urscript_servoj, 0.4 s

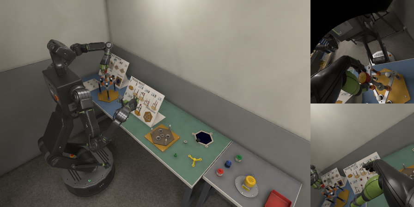R joints -14 39 73 122 -66 91 -132, 277 -381 376, 23 92 -31, 97 -25 0, 96, tips 15 -12 123, 21 106 124, 4 106 125, -13 107 122, -28 104 102. L joints 100 38 -92 76 132 -108 -106, 442 193 297, 1 -1 -100, 89 46 1, 29, tips 16 -24 124, 25 -67 126, 6 -68 125, -10 -42 56, -22 -41 51. Torso joints 440. Base. Camera -285 -1211 1141, 55 55 -63, 73 -68 4
servoj([-0.2505, 0.6818, 1.2673, 2.1314, -1.1596, 1.5836, -2.3094]) # right
rq_move(0) # right
set_thumb([0.015, -0.012, 0.123]) # right
set_index([0.021, 0.106, 0.124]) # right
set_middle([0.004, 0.106, 0.125]) # right
set_ring([-0.013, 0.107, 0.122]) # right
set_little([-0.028, 0.104, 0.102]) # right
servoj([1.7475, 0.6595, -1.6068, 1.3350, 2.3084, -1.8856, -1.8571]) # left
rq_move(178) # left
set_thumb([0.016, -0.024, 0.124]) # left
set_index([0.025, -0.067, 0.126]) # left
set_middle([0.006, -0.068, 0.125]) # left
set_ring([-0.010, -0.042, 0.056]) # left
set_little([-0.022, -0.041, 0.051]) # left
set_torso([0.440])
set_base([0.000, 0.000, 0.0000])

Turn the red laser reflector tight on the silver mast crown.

servoj([-0.2507, 0.6791, 1.2672, 2.1326, -1.1598, 1.5840, -2.3110]) # right
servoj([1.8556, 0.5171, -1.8017, 1.2882, 2.2821, -2.0315, -2.3210]) # left
rq_move(217) # left
set_thumb([0.016, -0.037, 0.122]) # left
set_index([0.023, -0.059, 0.124]) # left
set_middle([0.006, -0.063, 0.123]) # left
set_ring([-0.011, -0.043, 0.056]) # left
set_little([-0.021, -0.041, 0.051]) # left
set_torso([0.441])
set_base([0.000, 0.000, -0.0002])
